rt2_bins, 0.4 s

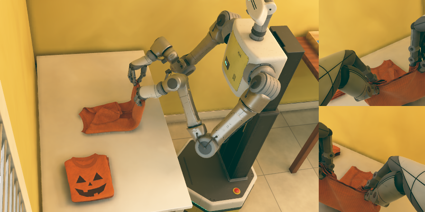R 574 -110 980, 14 28 -95, 99 0 15, 0, tips 17 39 135, 26 55 136, 5 54 136, -11 52 131. L 572 13 980, 14 -27 -95, -99 -1 -14, 0, tips 17 -39 135, 26 -55 136, 4 -52 135, -11 -51 131. Base. Camera 932 1303 2365, -23 -65 -72, -97 21 12

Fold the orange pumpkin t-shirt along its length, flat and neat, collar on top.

0 127 128 128 128 129 128 255 128 128 128 128 128 128 128 128 128 128 128 128 127 128 129 128 128 128 255 128 128 128 128 128 128 128 128 128 128 128 128 157 128 128
